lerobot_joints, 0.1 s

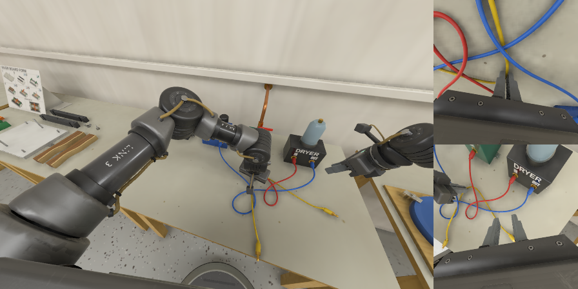R joints 119 68 -112 128 -65 1 -64, 473 -354 1031, 36 24 -90, 56 -83 0, 26. L joints 95 -15 -116 83 -57 -11 -17, 516 -116 866, 31 -15 -94, 44 90 0, 5. Torso joints 734. Base. Camera 132 9 1433, 71 8 -70, 11 -99 0
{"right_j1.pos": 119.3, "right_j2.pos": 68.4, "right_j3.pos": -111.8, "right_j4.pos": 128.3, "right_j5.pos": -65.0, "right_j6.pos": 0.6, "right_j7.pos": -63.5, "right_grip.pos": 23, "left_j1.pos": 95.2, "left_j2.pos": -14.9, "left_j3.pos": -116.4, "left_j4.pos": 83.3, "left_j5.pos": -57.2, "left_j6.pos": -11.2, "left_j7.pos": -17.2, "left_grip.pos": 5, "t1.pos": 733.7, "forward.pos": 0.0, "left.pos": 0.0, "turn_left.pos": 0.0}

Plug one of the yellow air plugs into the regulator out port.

{"right_j1.pos": 119.4, "right_j2.pos": 68.4, "right_j3.pos": -111.8, "right_j4.pos": 128.4, "right_j5.pos": -65.0, "right_j6.pos": 0.6, "right_j7.pos": -63.4, "right_grip.pos": 23, "left_j1.pos": 96.2, "left_j2.pos": -14.2, "left_j3.pos": -115.7, "left_j4.pos": 84.2, "left_j5.pos": -57.7, "left_j6.pos": -10.7, "left_j7.pos": -17.0, "left_grip.pos": 0, "t1.pos": 733.8, "forward.pos": -0.1, "left.pos": 0.0, "turn_left.pos": 0.0}
